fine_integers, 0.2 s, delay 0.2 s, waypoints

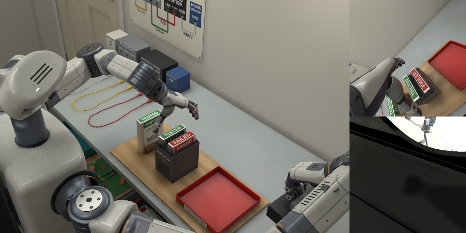R 477 -486 256, -1 0 -100, 0 100 0, 11, tips 15 32 124, 21 58 126, 4 58 125, -13 57 121, -28 54 109. L 475 -39 217, -2 0 -100, -98 17 2, 96, tips 15 27 115, 21 -120 115, 4 -121 116, -13 -121 112, -28 -115 94. Base. Camera -154 -749 998, 52 59 -62, 76 -65 1
47665,-48641,25568,-54,-31364,33,1090,1541,3193,12394,2051,5785,12561,406,5782,12524,-1253,5728,12147,-2774,5437,10943,47537,-3925,21685,20116,-23951,-223,9600,1505,2673,11465,2088,-12040,11485,392,-12116,11630,-1252,-12108,11237,-2771,-11540,9381,0,0,0

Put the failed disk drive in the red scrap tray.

47658,-48790,25519,-115,-31460,10,0,1564,4903,11802,1996,4496,12061,430,5376,12334,-1236,5573,12095,-2767,5433,10944,47566,-5220,20072,20202,-23897,-200,9600,1530,2641,11394,2083,-11985,11533,393,-12069,11662,-1260,-12190,11200,-2808,-11732,9180,0,0,0
